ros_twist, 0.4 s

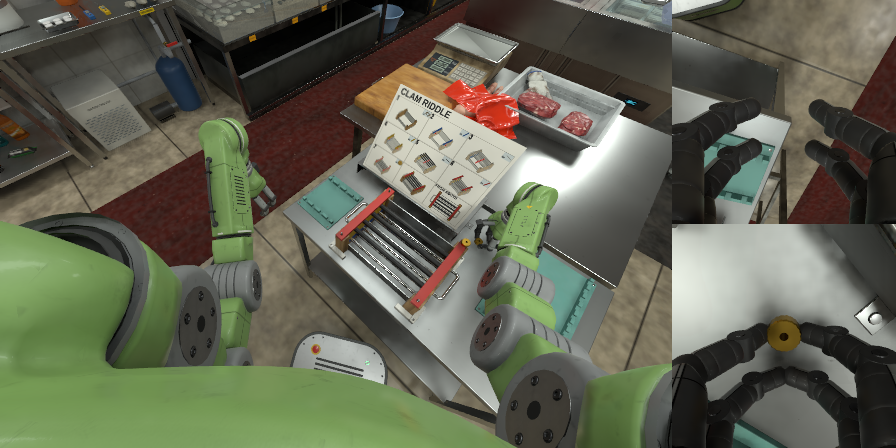R 585 -406 8, 0 0 -100, 97 23 0, 19, tips 19 -17 146, 18 18 146, -18 6 142, -18 -5 142. L 455 337 173, 3 -1 -100, 24 97 0, 35, tips 18 26 147, 18 -25 146, -18 -26 147, -18 26 147. Base. Head 13 60. Camera 99 15 784, 49 11 -87, 23 -97 0

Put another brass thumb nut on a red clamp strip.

right_twist: {linear: {x: -0.005, y: 0.013, z: 0.145}, angular: {x: 0.00, y: 0.00, z: 0.00}}
right_gripper: {position: 0.004}
right_thumb: {thumb_x: 0.000, thumb_y: -0.008, thumb_z: 0.003}
right_index: {index_x: 0.000, index_y: 0.011, index_z: 0.006}
right_middle: {middle_x: 0.000, middle_y: 0.011, middle_z: 0.006}
right_ring: {ring_x: 0.000, ring_y: -0.008, ring_z: 0.006}
left_twist: {linear: {x: 0.000, y: 0.000, z: 0.000}, angular: {x: 0.00, y: 0.00, z: 0.00}}
left_gripper: {position: 0.035}
left_thumb: {thumb_x: 0.000, thumb_y: 0.000, thumb_z: 0.000}
left_index: {index_x: 0.000, index_y: 0.000, index_z: 0.000}
left_middle: {middle_x: 0.000, middle_y: 0.000, middle_z: 0.000}
left_ring: {ring_x: 0.000, ring_y: 0.000, ring_z: 0.000}
cmd_vel: {linear: {x: 0.000, y: 0.000}, angular: {z: 0.000}}
head: {pan: 0.00, tilt: 0.00}
